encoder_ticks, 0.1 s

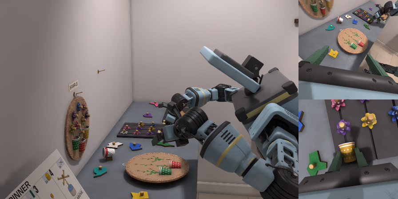R joints 107 67 -78 109 -114 70 44, 573 -365 809, 43 1 -90, 2 -100 0, 38. L joints 64 83 -2 113 124 -72 150, 465 341 1049, 40 -71 -58, -86 -50 1, 110. Torso joints 308. Base. Camera 352 1472 1506, 16 -95 -26, -99 -16 -1
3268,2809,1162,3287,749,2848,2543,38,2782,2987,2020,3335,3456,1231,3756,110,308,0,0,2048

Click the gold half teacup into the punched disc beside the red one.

3288,2809,1178,3292,770,2879,2537,32,2780,2987,2022,3335,3456,1231,3756,110,308,0,0,2048
